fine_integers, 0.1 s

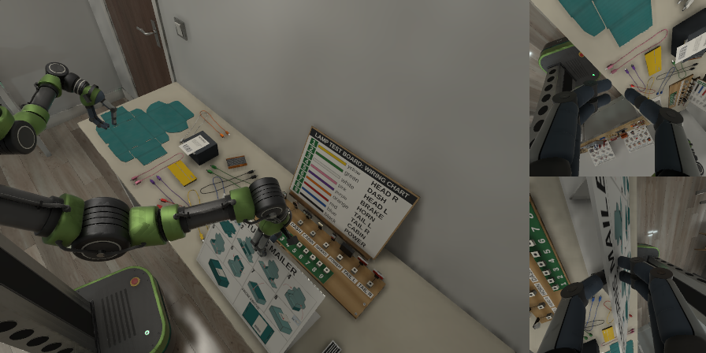R 646 -338 235, -32 -8 -95, -92 -23 33, 0, tips 0 -8 145, 12 7 146, -12 7 146. L 341 438 223, 17 -45 -88, 91 -27 32, 18, tips 0 18 146, 12 -17 146, -12 -17 146. Base. Camera 456 -694 1023, 30 57 -76, 89 -45 1
64592,-33822,23489,22588,-17636,-2997,0,0,-796,14461,1151,708,14640,-1152,713,14621,34109,43819,22340,21783,15096,-1593,1807,0,1840,14553,1152,-1678,14631,-1151,-1677,14631,0,0,0

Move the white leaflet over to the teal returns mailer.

64623,-33762,23606,22605,-17649,-2980,0,0,929,13541,1152,-674,14034,-1151,-570,13985,34103,43819,22338,21780,15094,-1597,1860,0,1865,14561,1151,-1711,14642,-1151,-1711,14642,-1,-1,-2
